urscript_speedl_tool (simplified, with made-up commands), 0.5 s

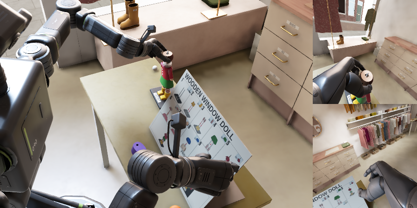R 154 606 433, 30 65 70, 92 0 -39, 24, tips 15 20 124, 15 74 125, 6 43 74, -10 40 66, -21 39 60. L 52 747 1056, 74 67 5, 8 -2 -100, 26, tips 15 -19 124, 15 -76 125, 6 -45 62, -10 -43 56, -22 -41 51. Base. Camera 982, 1 70 72, 100 -1 0

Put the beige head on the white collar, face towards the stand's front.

right: speedl(in_tool([0.000, 0.001, 0.000, 0.00, 0.00, 0.00]), a=5)
right: rq_move(190)
right: set_thumb([0.000, 0.000, 0.000])
right: set_index([0.000, 0.000, 0.000])
right: set_middle([0.000, 0.000, 0.000])
right: set_ring([0.000, 0.000, 0.000])
right: set_little([0.000, 0.000, 0.000])
left: speedl(in_tool([-0.017, 0.000, 0.016, 0.08, -0.01, -0.06]), a=5)
left: rq_move(186)
left: set_thumb([-0.002, 0.020, 0.003])
left: set_index([-0.002, -0.019, 0.003])
left: set_middle([0.000, 0.000, 0.000])
left: set_ring([0.000, 0.000, 0.000])
left: set_little([0.000, 0.000, 0.000])
set_base([0.000, 0.000, 0.000])
